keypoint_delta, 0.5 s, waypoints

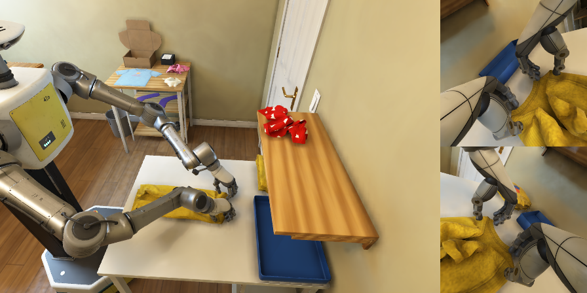R 34 892 564, 4 100 1, 92 -4 40, 31, tips 15 27 134, 25 74 136, 6 75 135, -11 75 132. L 50 892 688, 4 100 -1, -88 4 47, 32, tips 15 -26 134, 25 -75 135, 7 -75 135, -11 -75 132. Base. Camera 1697, 2 65 76, 100 -4 0

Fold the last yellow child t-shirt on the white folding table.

R500505500496500499505499502t500500500i500500500m500500500r500500500 L501503500504501497496501501t500500500i500499500m500499500r500500500 B500500500
